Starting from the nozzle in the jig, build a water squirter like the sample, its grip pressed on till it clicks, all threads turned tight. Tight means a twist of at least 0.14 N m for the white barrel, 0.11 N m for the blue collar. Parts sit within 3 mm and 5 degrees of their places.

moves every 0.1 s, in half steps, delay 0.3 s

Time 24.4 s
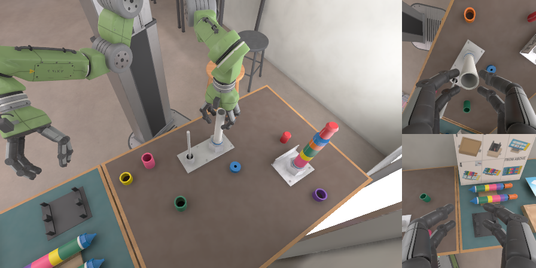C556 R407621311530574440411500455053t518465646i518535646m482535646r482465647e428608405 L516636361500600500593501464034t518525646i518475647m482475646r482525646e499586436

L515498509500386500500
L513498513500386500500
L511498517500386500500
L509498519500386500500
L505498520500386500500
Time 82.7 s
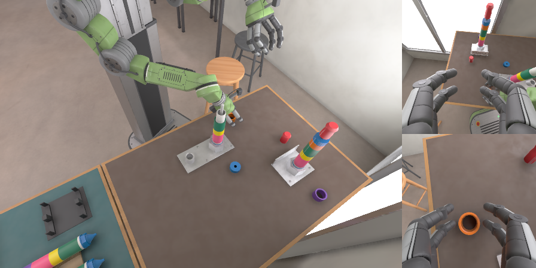C556 R538679401551584518534500406054t518465646i518535647m482535647r482465647e432610406 L559609419540574447420500440044t518530647i518470646m482470646r482530647e477595493

R500498500t500511500i500490500m500490500r500510500
Rt500504500i500493499m500493499r500506499
Ri500499500m500498500r500501500
Rt500503500i500497500m500497500r500503500
Rt500507499i500491498m500491498r500509498
Rt500501500i500498500m500498500r500502500
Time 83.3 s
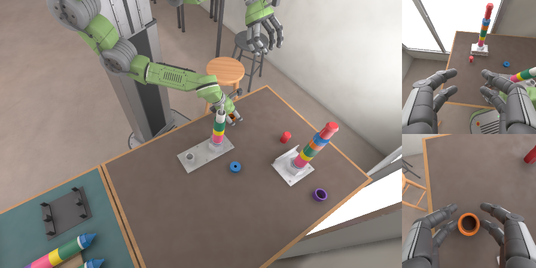C556 R538679401551584518534500406039t518473646i518528647m482528647r482472647e432610405 L559609419540574447420500440044t518530647i518470646m482470646r482530647e477595493

Rt500501500i500498500m500497500r500503500
Rt500506498i500492498m500488497r500511497
Rt500513497i500483495m500480494r500520494
Rt500511496i500484494m500480493
Rt500495502i500508502m500499500r500502500
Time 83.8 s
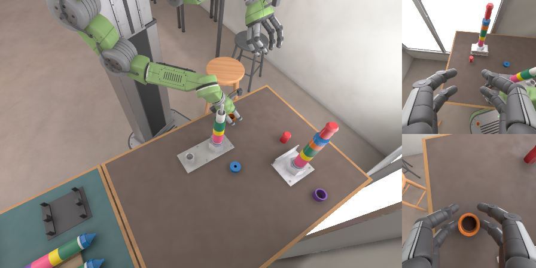C556 R538679401551584518534500406034t518474646i518524646m482526647r482473647e432610405 L559609419540574447420500440044t518530647i518470646m482470646r482530647e477595493

Rm500500501
R498488500m500500501
R498470500m500498500r500503500
R496446494m500497499
R493422484r500504500
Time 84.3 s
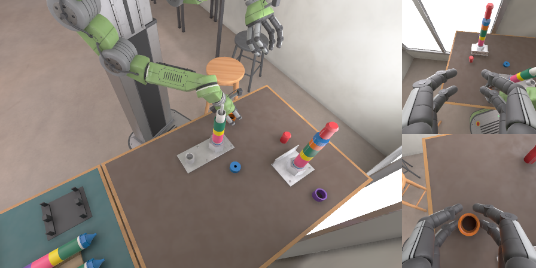C556 R538679401551584518534500406023t518479646i518518645m482526647r482474647e432610405 L559609419540574447420500440044t518530647i518470646m482470646r482530647e477595493

R488406477m500496498
R484398471
R484394469500502500500r500504499
R484390471500504500500m500496499
R484392473500512500500r500505498
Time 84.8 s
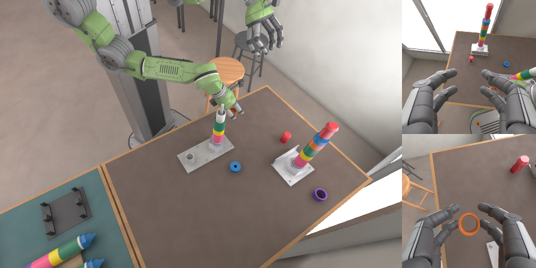C556 R537664398551584518533500406032t518476647i518524646m482526647r482474647e430608406 L559609419540574447420500440044t518530647i518470646m482470646r482530647e477595493

R482392471500522500500m500495499
R480396467500530502500r500506498
R479402463500536502500
R477410453500538500500m500494499
R470418442500538500500e504480498
